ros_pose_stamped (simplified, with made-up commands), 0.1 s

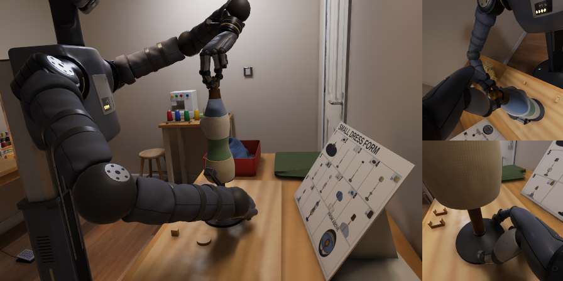R 457 -96 833, -36 54 -76, 76 64 9, 70, tips 22 4 124, 24 88 126, 8 90 124, -10 41 65, -21 40 58. L 444 -70 1225, 0 0 -100, 70 72 0, 14, tips 20 -33 124, 23 -64 126, 5 -60 124, -11 -43 56, -22 -42 51. Base. Camera 394 -878 1270, 3 97 -25, 100 -5 -8
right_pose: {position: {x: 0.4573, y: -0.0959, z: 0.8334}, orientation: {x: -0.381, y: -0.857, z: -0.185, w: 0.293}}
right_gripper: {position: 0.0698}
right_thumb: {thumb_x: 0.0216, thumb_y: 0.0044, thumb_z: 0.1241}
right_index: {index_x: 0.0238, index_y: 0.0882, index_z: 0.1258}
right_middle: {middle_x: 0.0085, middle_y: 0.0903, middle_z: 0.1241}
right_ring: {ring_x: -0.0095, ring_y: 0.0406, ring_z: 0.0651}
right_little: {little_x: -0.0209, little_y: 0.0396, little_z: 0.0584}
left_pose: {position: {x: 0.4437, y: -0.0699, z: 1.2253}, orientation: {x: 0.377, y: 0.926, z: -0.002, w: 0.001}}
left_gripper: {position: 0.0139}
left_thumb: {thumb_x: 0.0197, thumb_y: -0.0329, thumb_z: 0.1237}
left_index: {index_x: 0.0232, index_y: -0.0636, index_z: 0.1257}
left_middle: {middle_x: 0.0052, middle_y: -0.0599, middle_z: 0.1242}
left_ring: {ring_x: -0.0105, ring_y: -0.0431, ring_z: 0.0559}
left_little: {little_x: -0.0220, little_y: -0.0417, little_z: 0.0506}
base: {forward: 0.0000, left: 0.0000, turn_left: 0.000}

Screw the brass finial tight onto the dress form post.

right_pose: {position: {x: 0.4553, y: -0.0963, z: 0.8242}, orientation: {x: -0.382, y: -0.858, z: -0.179, w: 0.294}}
right_gripper: {position: 0.0682}
right_thumb: {thumb_x: 0.0155, thumb_y: 0.0062, thumb_z: 0.1244}
right_index: {index_x: 0.0237, index_y: 0.0879, index_z: 0.1258}
right_middle: {middle_x: 0.0061, middle_y: 0.0883, middle_z: 0.1257}
right_ring: {ring_x: -0.0096, ring_y: 0.0407, ring_z: 0.0652}
right_little: {little_x: -0.0210, little_y: 0.0397, little_z: 0.0580}
left_pose: {position: {x: 0.4445, y: -0.0690, z: 1.2242}, orientation: {x: 0.400, y: 0.916, z: 0.001, w: -0.003}}
left_gripper: {position: 0.0002}
left_thumb: {thumb_x: 0.0127, thumb_y: -0.0519, thumb_z: 0.1167}
left_index: {index_x: 0.0212, index_y: -0.0476, index_z: 0.1207}
left_middle: {middle_x: 0.0056, middle_y: -0.0522, middle_z: 0.1207}
left_ring: {ring_x: -0.0107, ring_y: -0.0433, ring_z: 0.0559}
left_little: {little_x: -0.0217, little_y: -0.0417, little_z: 0.0506}
base: {forward: -0.0001, left: 0.0000, turn_left: 0.000}
